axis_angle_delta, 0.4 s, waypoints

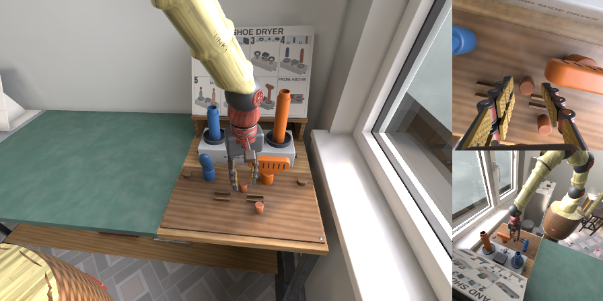R 579 -208 30, -1 0 -100, 54 -84 0, 43. Base. Camera 182 -359 517, 67 34 -66, 42 -91 -5

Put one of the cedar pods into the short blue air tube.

position: 0.0 0.0 -1.1; rotation: -0.15 -0.99 0.05 0.1; gripper: 1.6
base: 0.0 0.0 0.0
